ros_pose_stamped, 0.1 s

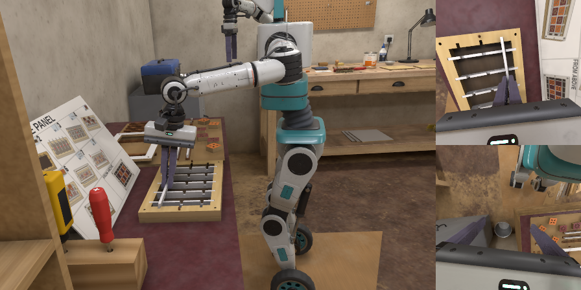R 310 -208 281, 0 0 -100, 0 100 0, 128. L 323 697 44, 16 3 -99, 97 19 17, 5. Base. Camera -19 1447 450, 23 -91 -35, -97 -23 -5
right_pose: {position: {x: 0.3101, y: -0.2080, z: 0.2810}, orientation: {x: 0.000, y: 1.000, z: 0.000, w: 0.000}}
right_gripper: {position: 0.1280}
left_pose: {position: {x: 0.3233, y: 0.6969, z: 0.0444}, orientation: {x: 0.631, y: 0.771, z: 0.063, w: 0.055}}
left_gripper: {position: 0.0054}
base: {forward: 0.0000, left: 0.0000, turn_left: 0.000}

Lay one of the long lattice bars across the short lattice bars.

right_pose: {position: {x: 0.3097, y: -0.2080, z: 0.2812}, orientation: {x: 0.000, y: 1.000, z: 0.000, w: 0.000}}
left_pose: {position: {x: 0.3245, y: 0.6972, z: 0.0408}, orientation: {x: 0.633, y: 0.774, z: 0.023, w: 0.021}}
left_gripper: {position: 0.0003}
